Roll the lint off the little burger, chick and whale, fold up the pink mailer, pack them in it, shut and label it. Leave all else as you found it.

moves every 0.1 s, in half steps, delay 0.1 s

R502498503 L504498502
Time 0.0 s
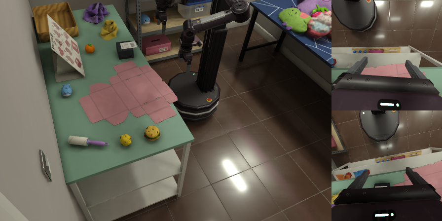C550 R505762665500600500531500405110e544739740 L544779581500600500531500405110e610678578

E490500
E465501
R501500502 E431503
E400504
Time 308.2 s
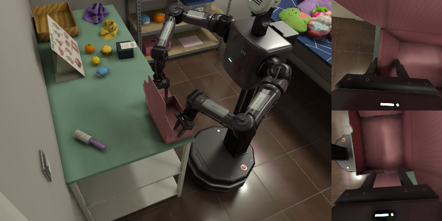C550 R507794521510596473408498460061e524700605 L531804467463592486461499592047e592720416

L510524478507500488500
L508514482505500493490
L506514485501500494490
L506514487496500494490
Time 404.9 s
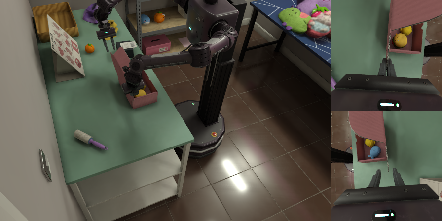C550 R427760590522592467409508459034e474679658 L467770507489592538590493544002e549684487

R509542484500500500466
R510522493
hold
hold
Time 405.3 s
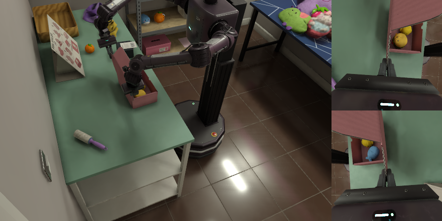C550 R428770586524592468409509459003e473684654 L467770507489592538590492544002e549684487

R505500502500506500500 L504498502500494500500
R517500505504530502500 L513498510497464497500
R531498509505556502500e508510576 L522496519495434496500
R541498507503568503500e513514580 L527496527494424499500
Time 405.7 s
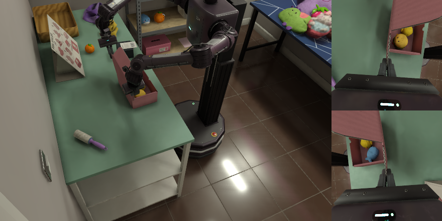C550 R429770587520592467406508468002e473685659 L468770507486592536584492554002e552685484

R542498503502570505500 L526498531495428502500
R540498498501570507500 L523498532497432503500
R539500495499570508500 L520500535496432505500
R541502492499570508500 L519502537495432507500
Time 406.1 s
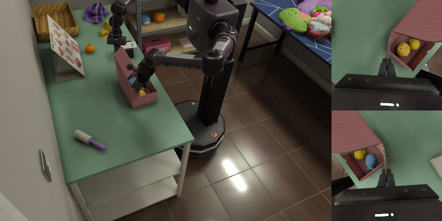C550 R437769588497593464402504520002e477688676 L473769513470593519544496590002e564688478

R542502490496570509500 L518502538496432509500
R541504487493568510500 L515504540497434512500
R540506485493568512500e486500461 L511506540497434512500e446496524
R536508483491570511500e480498441 L509508539498432514500e429494537
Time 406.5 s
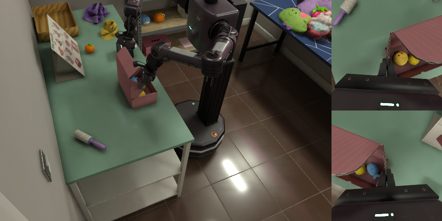C550 R446770586472591470425499567002e477690678 L477770521459591496493501600002e562690479

R533510484487564514500e480502432 L508510536498438519500e422488549
R533520495482538525500 L517520527492462529500e444490539
R532528507479512537500 L529528519483486538500e465508524
R531534514478502541500 L533532514479498543500e464530523
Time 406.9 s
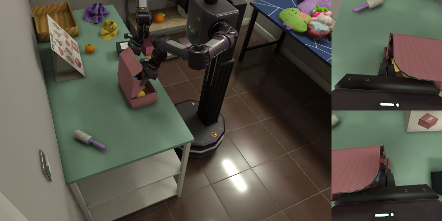C550 R453772583449583478460500592002e473691667 L478773528450583474453499588002e548687487

R529534513480500541500 L527532512480500541500
R520526509485500530500 L518524508485498530500
R510516507490500518500 L508516506492498518500
R507512503493500512500 L507518518497502512500e446490557
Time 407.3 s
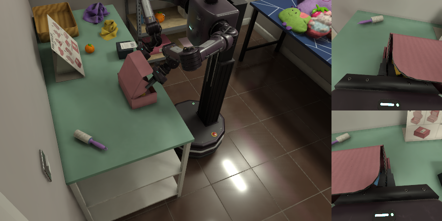C550 R458779585428561467460502592002e473697669 L484779531430561464453497588002e539696493

R508512501493500510500 L512518516496502509500e416434618
R508510501495500511500 L511512505493500510500e414418657
R508510501495498511500 L509512500494500508500e439442654
R505508502495498511500 L505506498494500508500e463470630
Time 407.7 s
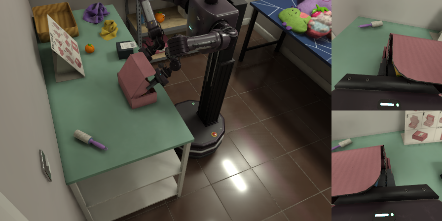C550 R460782586422552465461503592002e472693661 L485782532424552462453496588002e524688516

L504500495496500505500e484488576
Le497492521
Re500496496
R503500499499500502500
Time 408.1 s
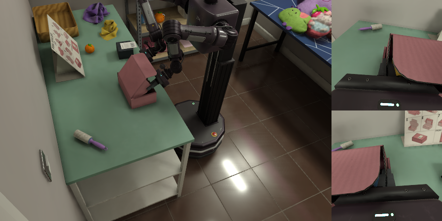C550 R460783587420547464460503592002e472689653 L485783532421548461454497589002e519684534

hold
hold
R503498499498500499520 L504500500502498501500
hold
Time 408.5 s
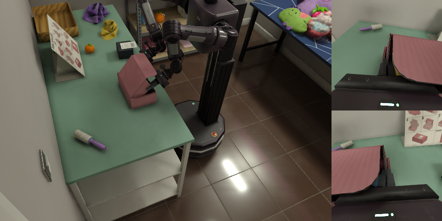C550 R460783586420547464460503592002e472689653 L485783532421548461454497589002e519684534

hold
R503498499499502502500 L502498501
hold
hold
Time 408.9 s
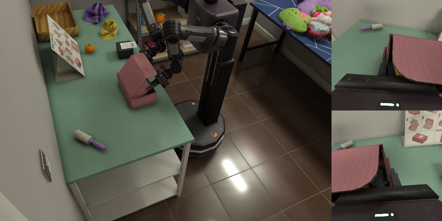C550 R460783586420547464460503592022e472690653 L485783532422548461453496588002e519684533

hold
hold
R509494504
R532480516
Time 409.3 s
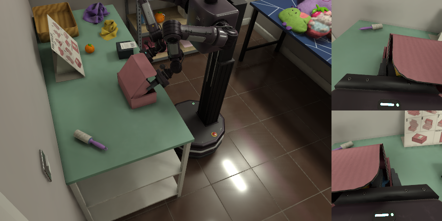C550 R460783586419547464461503592022e472690653 L485783532422548461453496588002e519684533

R545470531507496499540
R524474541534480491540
R491476544561462485540e530458607
R473462547572456481540e542468612
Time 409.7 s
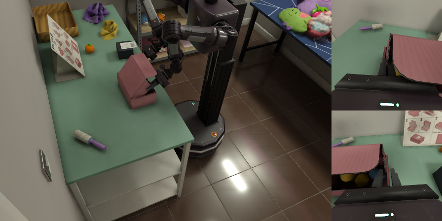C550 R466779591421550464458498591022e473690666 L485783532422548461453496588002e519684533

R467442545571456479540e541482595
R470420533561458476532
R475404513550460476500
R484396486540462474500
